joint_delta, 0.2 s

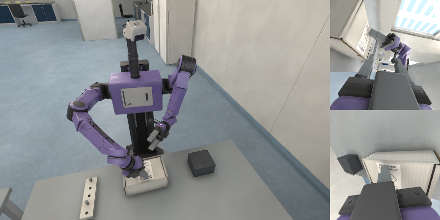R joints 103 15 66 62 -22 -72 47, 607 11 105, -4 50 -87, 10 -86 -50, 0. L joints 146 8 15 141 -55 86 55, 476 55 178, 78 -63 -7, 5 -4 100, 60. Torso joints 674. Base. Camera 1100 36 867, -79 12 -60, 15 99 0

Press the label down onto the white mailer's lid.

R521533486577481539513500 L522508494506500483517500 B500500500
